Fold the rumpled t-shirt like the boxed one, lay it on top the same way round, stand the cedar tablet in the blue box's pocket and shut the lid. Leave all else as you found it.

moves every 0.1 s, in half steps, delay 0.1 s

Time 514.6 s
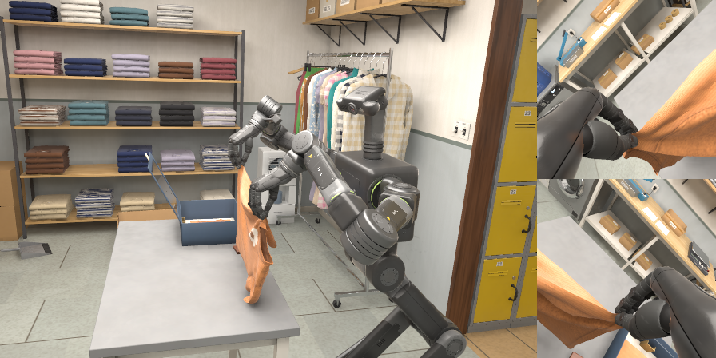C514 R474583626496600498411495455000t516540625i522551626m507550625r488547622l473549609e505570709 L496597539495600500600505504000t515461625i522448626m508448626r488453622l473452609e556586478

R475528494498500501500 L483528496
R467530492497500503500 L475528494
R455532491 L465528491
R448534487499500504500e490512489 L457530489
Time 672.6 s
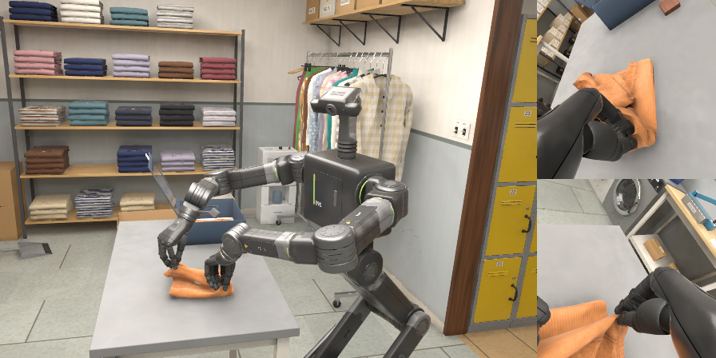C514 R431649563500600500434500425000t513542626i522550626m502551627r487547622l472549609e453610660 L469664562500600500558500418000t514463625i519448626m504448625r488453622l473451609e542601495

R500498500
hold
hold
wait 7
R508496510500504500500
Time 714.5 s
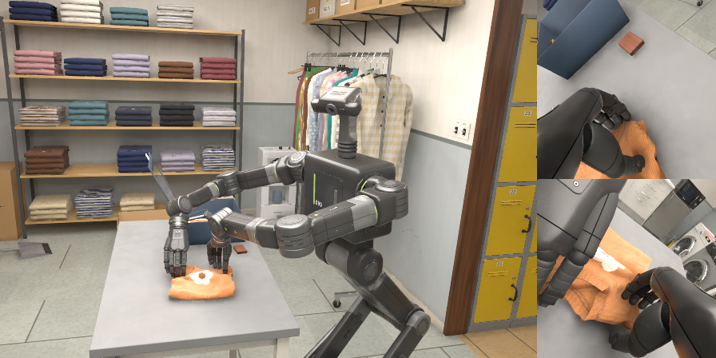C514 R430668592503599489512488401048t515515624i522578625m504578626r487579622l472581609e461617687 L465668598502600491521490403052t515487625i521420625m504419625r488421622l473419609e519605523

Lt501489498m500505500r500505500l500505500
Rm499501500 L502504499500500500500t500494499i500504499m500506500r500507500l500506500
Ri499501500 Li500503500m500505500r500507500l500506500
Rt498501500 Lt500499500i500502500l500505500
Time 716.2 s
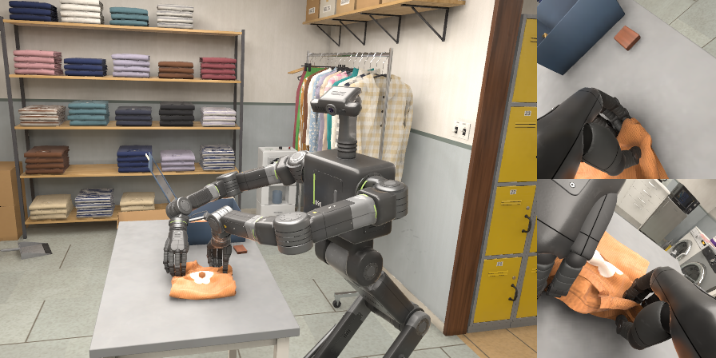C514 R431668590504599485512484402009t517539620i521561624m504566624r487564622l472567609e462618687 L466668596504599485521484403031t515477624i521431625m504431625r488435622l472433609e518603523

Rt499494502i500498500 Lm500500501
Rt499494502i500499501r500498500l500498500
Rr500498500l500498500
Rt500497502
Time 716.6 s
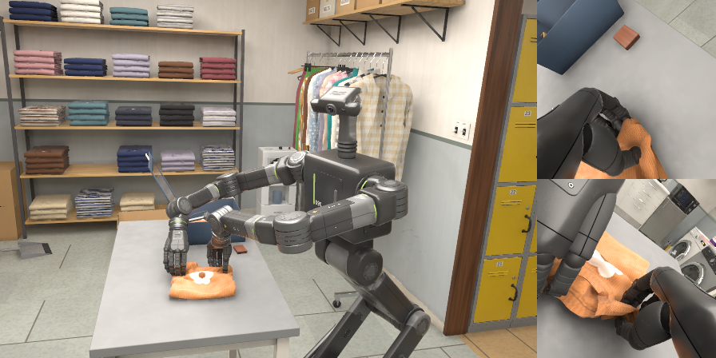C514 R431668590504599484512484402014t516534622i521561624m504565624r487561622l473563609e462618687 L466668596504599484520483404031t515477624i521431625m504432625r488436622l472434609e518603524

Rt500498501r500498500l500498500
Rm500499501
Rt500499500r500498500l500498500
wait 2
Rt500501500i500499500m500499500 Lt501499500i500501500
R502504499498500500500t501510498i500495499m500497499 L503502495496500499500t501491499i500505500m500501500
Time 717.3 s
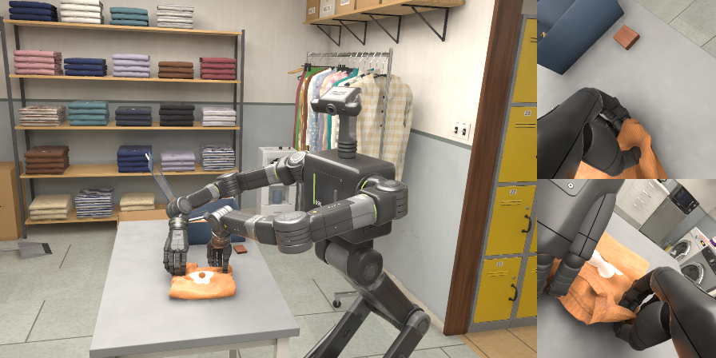C514 R431668590504599484512484402017t515530624i521560625m504564625r487558622l473559609e462618687 L466668596504599484520483404030t515477624i521431625m504432625r488436622l472434609e518603524

R503504497496500499500t502519494i500490497m500494498 L504504491494500499500t502481496i500510498m500504499
R503504497494500499500t503525490i499486495m500492497r500499500l500499500 L502504490492500498500t503473492i500514497m500507498r500501500l500501500
R503504497492500498500t502519492i499488496m500494498r500498500 L502500492490500498500t503477492i500512497m500508498r500503500l500503500
R503504497492500498500t501514495i499489497l500499500 L504500493490500498500t502482493i500510497m500508498r500504500l500504500
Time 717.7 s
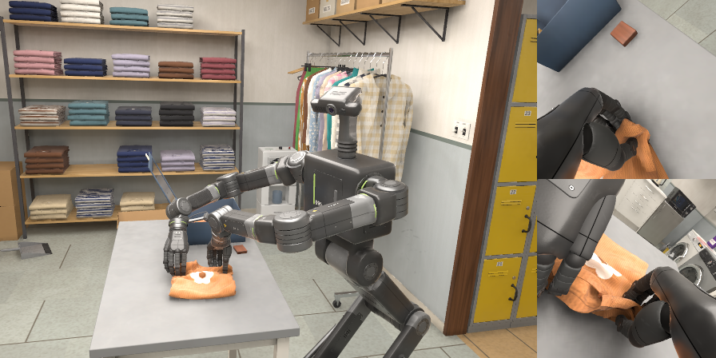C514 R431668589504598481512481403006t516538622i521558624m504561624r487557622l472559609e462619687 L466669594504598480520480404010t516462621i521440624m504435624r488436622l472434609e518602524

R503504497492500498500t501510497i500491498m500497500l500499500 L504502493490500498500r500505500l500504500
R503504497t500507498i500492498r500498500l500498500 L504502493t502484494i499512497m500507499l500503500
R503504497498500500500t500504499i500494498l500498500 L503502495496500499500m500507498r500503500l500502500
Rt500503500i500495499m500498500r500498500l500498500 Lr500503499l500502500
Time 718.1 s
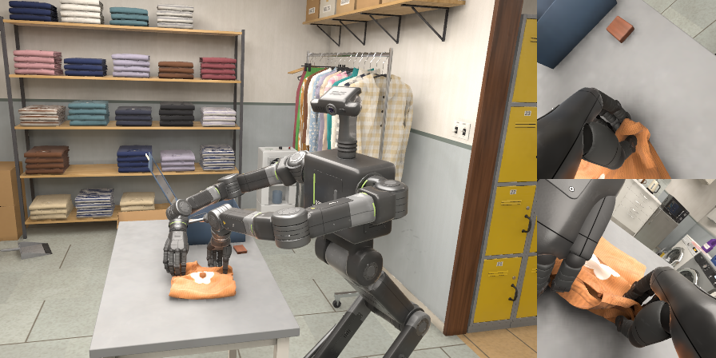C514 R431668588505597476512476404007t516537623i521557625m504560625r487555622l472557609e463621687 L466669593506597475520475405007t516461621i521440624m504438624r488440622l472439609e517601525

Rt500502500i500496499m500499500 L503502495498500500500t501487496i500510497m501506499r500504499l500503500
R502502499500500500500t500501500i500497499 Lt500493498i500507498m501505499
Rt500501500i500498500r500499499l500499500 Lt500496500i500505499m500504500r500504500
Rt500501500 Lt500498500i500504499l500502500
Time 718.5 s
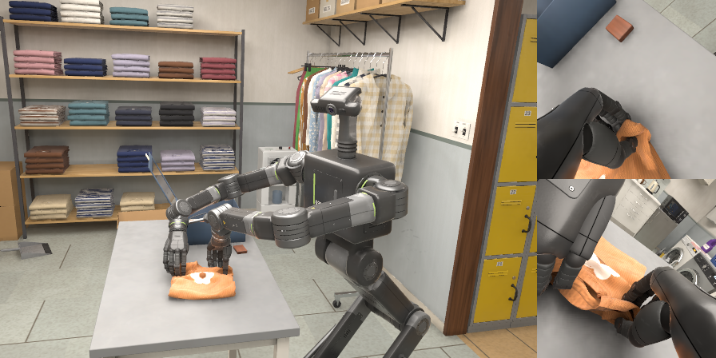C514 R431668588506597476512476404008t515534624i521557625m504559625r487554622l472555609e463621687 L466669593506597475520474405008t516463622i521441625m504439625r487442622l472442609e517601526

Rt500501500 Lt500499500i500503499m500503499
Rr500499500 Lt499499500m500502499r500503499
Lt499500501i500502500
Lt499500500
Lt499500500i500501500m500501500
Rt500501500 Lm500502500l500501500
hold
Rl500499500
hold
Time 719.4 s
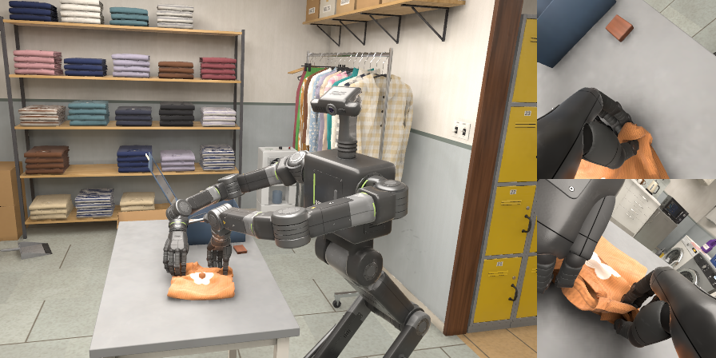C514 R431668588506597476512475404010t515533624i521556626m504559625r487552621l472554609e463621687 L466669593506597474520474406011t515467624i521441625m504441625r487445622l472445609e517601526

R502504499500500500500t501508498i500496499m500498500 L503504497498500500500t500493498i500504499m501502499
R503504497498500500500t502517495i500491497m500496499 L503504495t501484495i500509497m501505498
R503504495496500499500t503526489i499486494m500493497r500499500 L504504493496500499500t502475490i499513495m501508497
R503504495496500499500t503527488i499484493m500493497 L502504492496500499500t503474490i499513495m500508497
R503504495496500499500l500499500 L504504493494500499500i499514495r501502500
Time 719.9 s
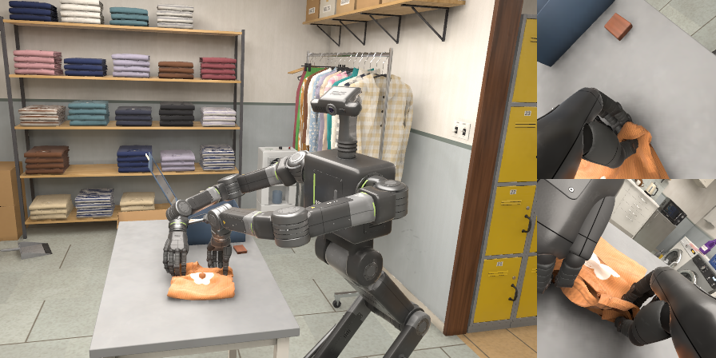C514 R431668587506596474511474404005t515537624i521556625m504558624r487552622l472554609e463621687 L466669592506596473520472406007t516464623i521443625m504442625r487445622l472445609e516600526

R503504495496500499500 L504502493
R503504495m501492497r500499500 L504504491496500499500t503475489i499515494m501509496r500504500l500502500
R503504495498500500500 Lt503474489r500504499
Rt502526488r500498500 Li499516494
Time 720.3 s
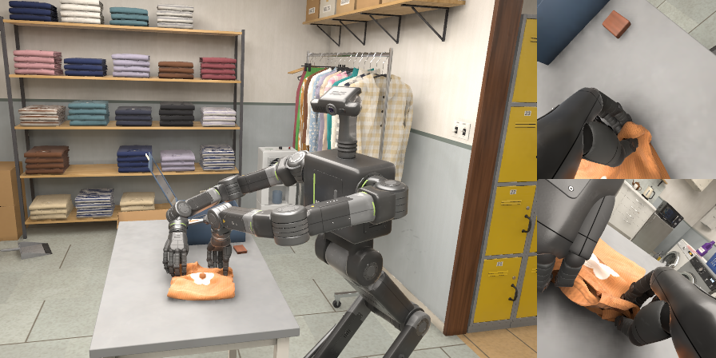C514 R431668587506596472511471405005t516537623i523556626m504558625r487552622l472553609e463622687 L466669592507595471519470407006t516463624i521443625m504442625r487446623l472446609e516600526

Rt502526489 L503502495498500500500
Lm500510496
L503504497
Ri497483494m500492497l500499500 Lt502473488l501501500
Rt502527488i497483493 Lr500503499
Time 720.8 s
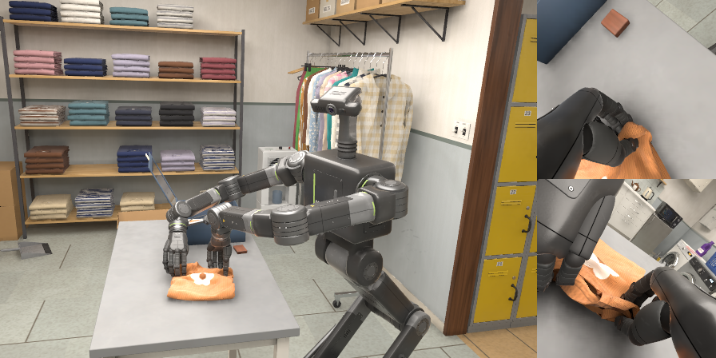C514 R431668586507596471511471405005t516537624i522556626m504557625r487550622l472552609e464622687 L466668591507595470519469407006t516464624i522443625m504442625r487447622l472447609e516599527

hold
Ri498482493m500491497
hold
Rr500499500l501499500
R502500499t502529488m501491496r500498500 L503498497
R503494497504500501500 L503492495502498500500e504508493
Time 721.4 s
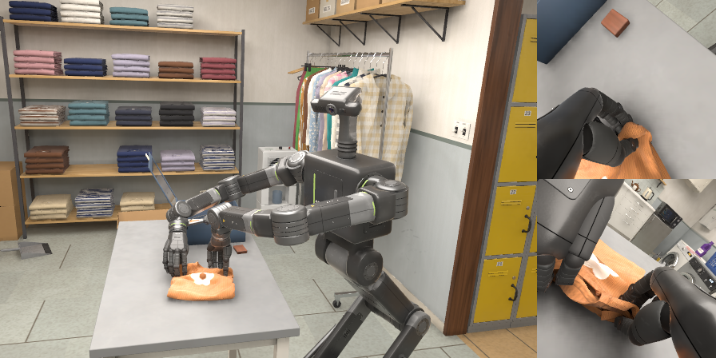C514 R431668586507595471511470405004t516536624i525554626m503557626r487550622l472552609e464622687 L466668591507595470519469407006t516464624i522443625m504442625r487447622l473448609e516599527

R503486497l500499500 L503484495e507512489
R503480495504500501500 L503480495504498501500m500510496e507512489
R503476495504500501500m501490496r501499499 L503474495504500501500i498516494e504504491
R503472495506500501500t502529487i494482493l500499500 L503474495504500501500
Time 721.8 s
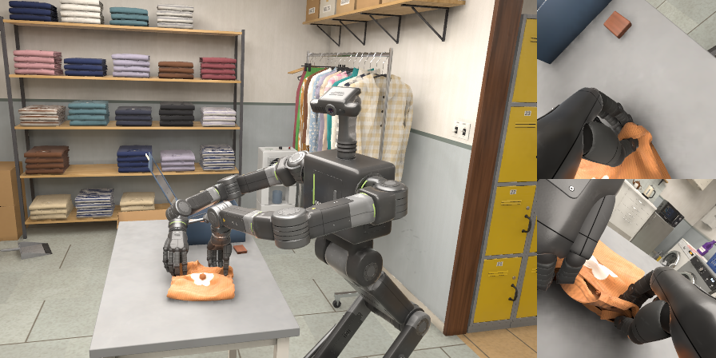C514 R431666586507596473511472405004t516537624i526554626m504557626r487549622l473550609e463621687 L467666590507595471520470407006t516464624i522444625m504443625r487447622l473448609e517601525

R503472495 L505472495504500501500t502472488r501503499l500501500
R503470495504500501500i495481492r500499500 L503472495504500501500m501510496
R503472495504498501500t503530487 L503472495504500501500i497516493
R503474497506500501500 L503474497504500501500t502471488r500503499
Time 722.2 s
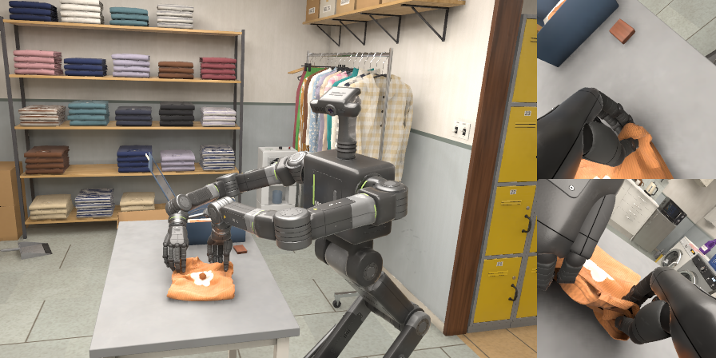C514 R432662585506597476511475404004t515537624i521555627m505556626r488548621l472549609e461619686 L467662590507596473520473406005t516464624i523444626m503443626r487448622l473448609e518600522

R503476495m500490496r500499500 L505476497
R503478497504500501500i498480492 L505478497502498500500i500517493
R503484497 L503484497502498500500t503471487m501511495r501503499l500501500
Rt504531486m500489495
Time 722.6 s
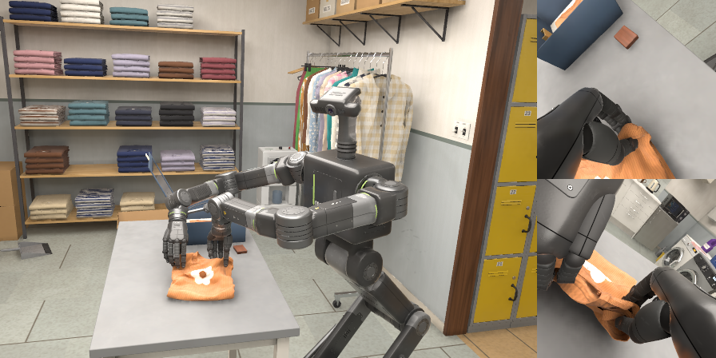C514 R432657584506597478511478403004t515537625i522555627m504556626r487548622l472549609e460617685 L467657589506597475520475405005t515464624i520444626m504443626r487448622l473449609e519598521

Lt503471487
Rm501489495
Rt503532486i494481492m502489495
hold
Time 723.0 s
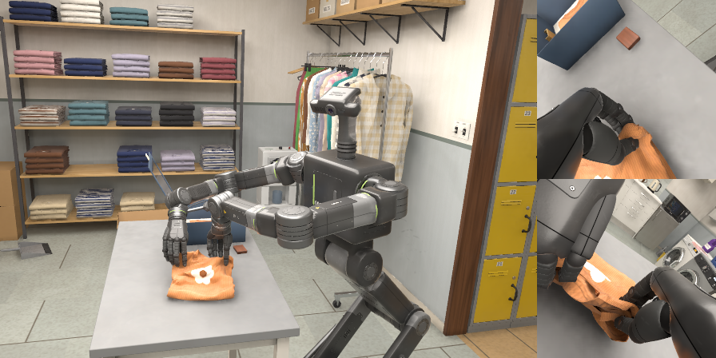C514 R432656584506598479512478403004t516536625i525553627m503556626r487548622l472549609e460616685 L467657589507597476521475405005t516464624i523444626m504443626r487448622l473449609e519598520

hold
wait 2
R503488495502498500500 L505488495501500502500
R507476489 L506476491503498503500
R508466483503496503500 L507468487503496503500
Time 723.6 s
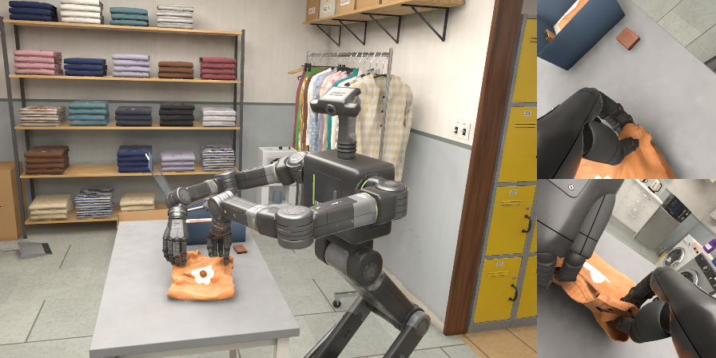C514 R432656584506598480512479403004t515536625i523553627m504556626r487548622l472549609e460616685 L467656589506597476521476405005t516464624i523444626m504443626r487448622l473449609e519598520

R511464482503496503500 L508466485504496501500
R509464482503494503500 L508464485504496501500
R509462482504496501500 L508460485506496501500r500503499e511480482
R509460482504494501500m500489495 L508458485506494501500
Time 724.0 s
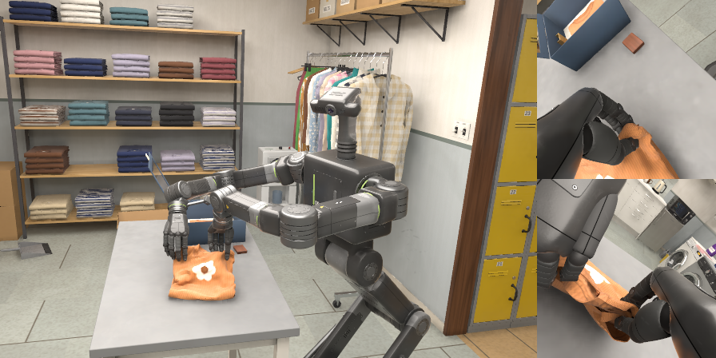C514 R433649581505598482515481403004t515536625i523553627m504556626r487548622l472549609e458614682 L468649586506598479524478405005t516464624i523444626m504443626r487448622l473449609e521596516

R509456482504494501500 L508456485505494503500
R511456482505494503500 L510456486504494501500
R511454482505494503500 L510454486504496501500
R513452483 L507452487506496501500
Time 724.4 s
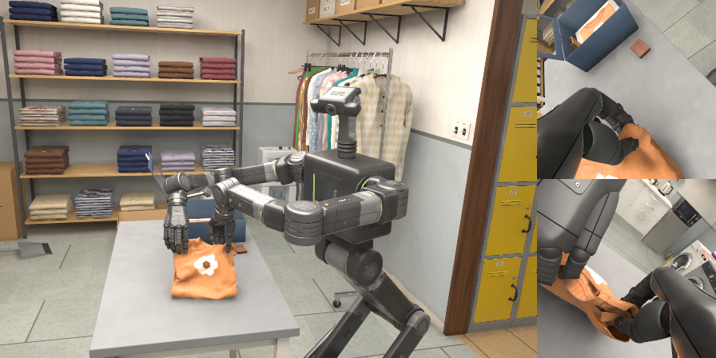C514 R434641577504599485519484403004t515536625i523553627m504555626r487547622l472549609e456611677 L469641583505598483527482406005t516464624i523444626m504443626r487449622l473449609e524592513

R511452482504494501500e487474476 L509454490505496503500
R513450483504494501500 L509452490505494503500
R510452484506494501500 L511452490
R512450484503496503500 L509450490504496501500e511476488
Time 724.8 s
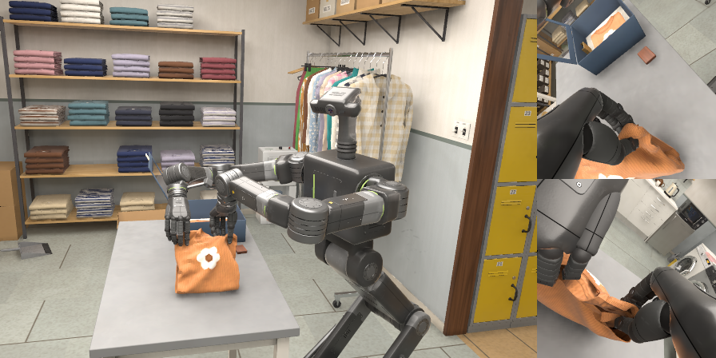C514 R436633574504599488523487403004t515536625i523553627m504555626r488547622l472549609e453606673 L470633582504599486530486406005t516464624i523444626m504443626r487449622l473449609e526589509

R512450484503496503500 L510450492504496501500e511474490
R512450486503496503500 L508450492506496501500e511476490
R510450486504496501500 L510452494504496501500
R510452486504496501500 L508452494504496501500
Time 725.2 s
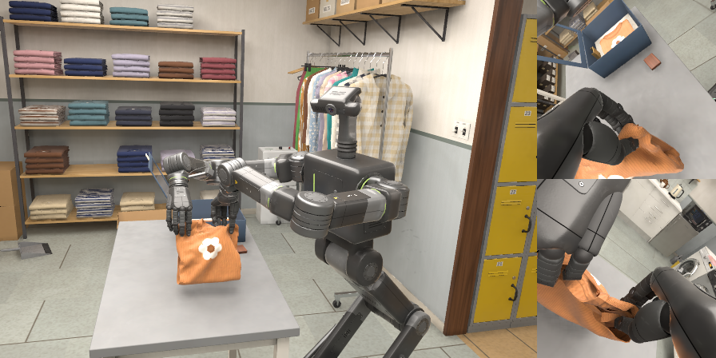C514 R438624571503599490526490404004t515536625i523553627m504555626r488547622l472549609e452601669 L471624580504599489533489406005t516464624i523444626m504443626r487449622l473449609e528584507

R509452488502496500500 L508452494503496503500
R511452488501496502500 L508454494503496503500
R511454488503496503500 L510454494504496501500
R513454489504496501500 L509454496504496501500
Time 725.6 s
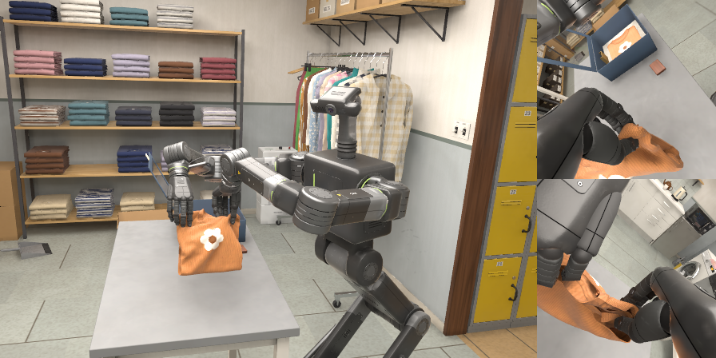C514 R439615569503600492528491404003t515536625i523553627m504555626r488547622l472549609e451597664 L472615579502600491535491407005t516464624i523444626m504443626r487449622l473449609e530581506

R511456490504496501500 L509456496
R510460492 L509460496504498501500
R508462494501496502500 L507462498504498501500
R508464494 L507466498503496503500
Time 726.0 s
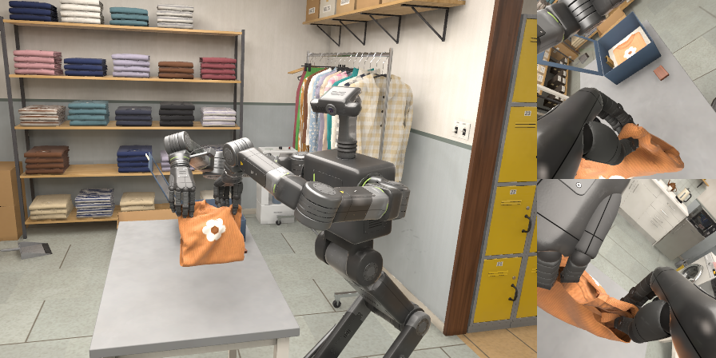C514 R441607568502600494530493405003t515536625i523553627m504555626r488547622l472549609e450593660 L473607579502600494537494407005t516464624i523444626m504443626r487449622l473449609e531578505

R508466494504496501500 L506468499e507482498
R507478496 L506478499e504486499
Le502490500
R504498501
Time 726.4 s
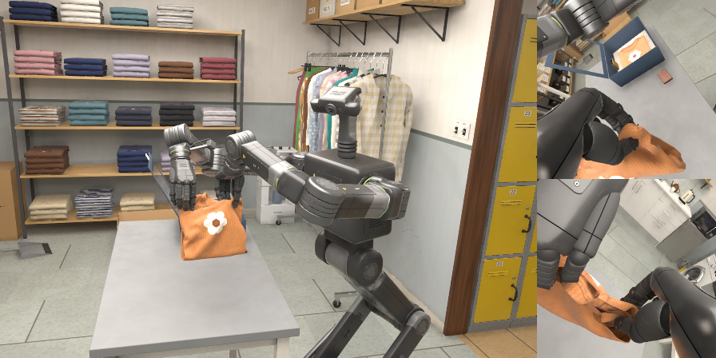C514 R441602567502600496532495405003t516535625i523553627m504555626r488547622l472549609e450589657 L474602579501600495538495408005t516464624i523444626m504443626r487449622l473449609e532575505

hold
hold
hold
hold
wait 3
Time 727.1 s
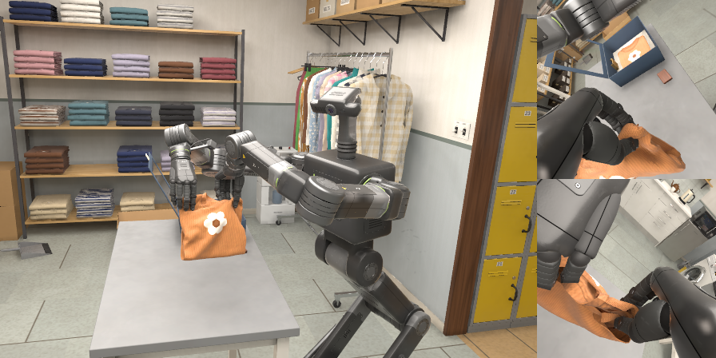C514 R441602567502600496532495405003t516535625i523553627m504555626r488547622l472549609e450589657 L474602579501600495538495408005t516464624i523444626m504443626r487449622l473449609e532575505

B499498500
B497492499
B492483497
B487473495
B483463493
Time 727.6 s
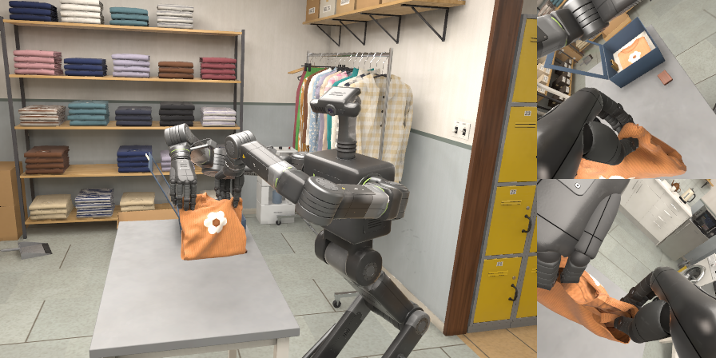C514 R441602569502600496532496405003t516535625i523553627m504555626r488547622l472549609e450589660 L474602581501600495538495408005t516464624i523444626m504443626r487449622l473449609e531575508

B480455492
B476448491
B473443490
B472439490
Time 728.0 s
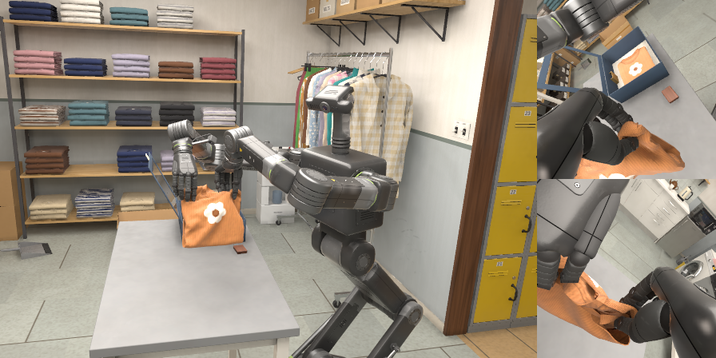C514 R438602593502600496530495405004t516535625i523553627m504555626r488547622l472549609e449589683 L471602604501600495536495407005t516464624i523444626m504443626r487449622l473449609e527574528

B471436489
B470436489
B470436488
B471439489
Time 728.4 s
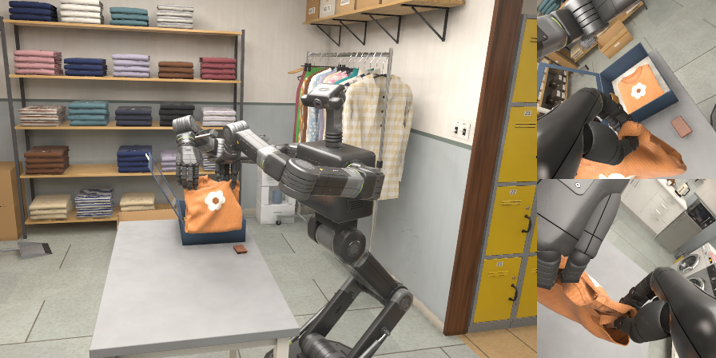C514 R434602625502600495527495404004t516535625i523553627m504555626r488547622l472549609e448589714 L468602635501600495533495406005t516463624i523444626m504443626r487449622l473449609e521575558

B473442490
B476448491
B479454492
B483462493
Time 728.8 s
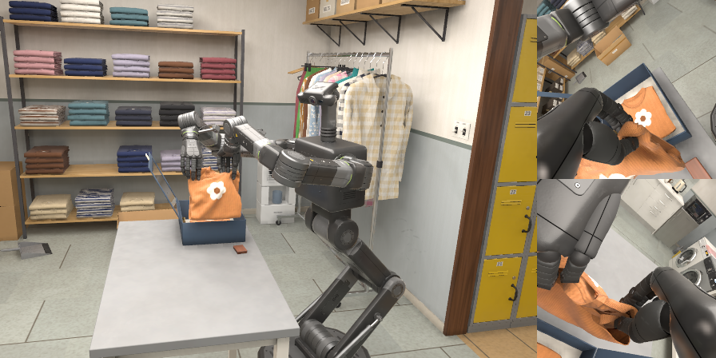C514 R432602656502600495524495403004t515535625i523553627m504555626r488547622l472549609e448589744 L466602665501600495530495405005t516463624i523444626m504443626r487449622l473449609e517575586

B486470495
B491480497
B495490498
hold
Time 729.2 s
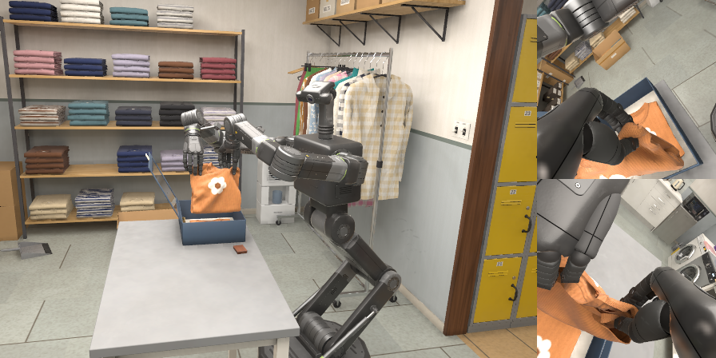C514 R431602672502600495522495403004t515535625i523553627m504555626r488547622l472549609e449589760 L465602681501600495529495404005t516463624i523444626m504443626r487449622l473449609e515575600

hold
hold
hold
L502496507500500500500
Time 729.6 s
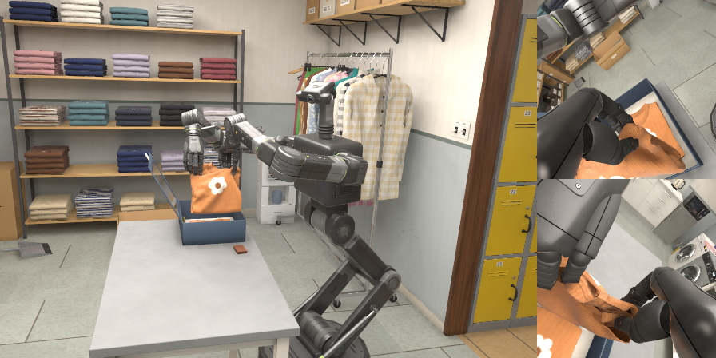C514 R431602672501600496522495403004t515535625i523553627m504555626r488547622l472549609e449589761 L465602680501600495529495404005t516463624i523444626m504443626r487449622l473449609e515575601

hold
hold
hold
hold
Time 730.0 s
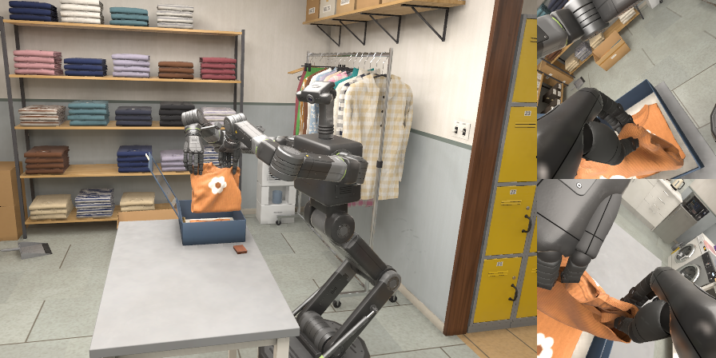C514 R431602673502600495522495403004t515535625i523553627m504555626r488547622l472549609e449589761 L465602681501600495528495404005t516463624i523444626m504443626r487449622l473449609e515575602

hold
hold
hold
hold
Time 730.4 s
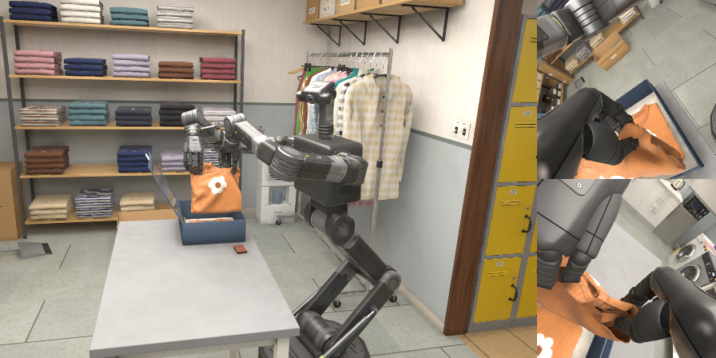C514 R431602673502600495522495403004t515535625i523553627m504555626r488547622l472549609e449589761 L465602681501600495528495404005t516463624i523444626m504443626r487449622l473449609e515575602

hold
hold
hold
hold
